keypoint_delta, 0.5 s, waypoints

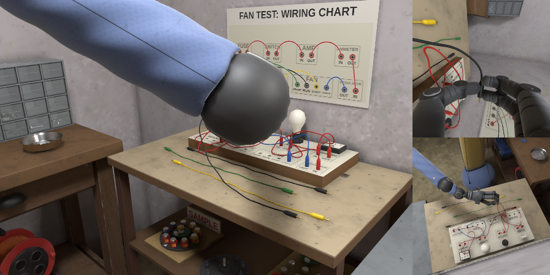R 10 315 1191, -38 21 90, -15 -97 16, 2, tips 0 -13 159, 15 10 160, -15 12 161. Base. Camera 496, -1 32 95, 100 4 0

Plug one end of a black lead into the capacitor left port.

R518534489551454525574466521t500516489i500487492m500485491 B500500500
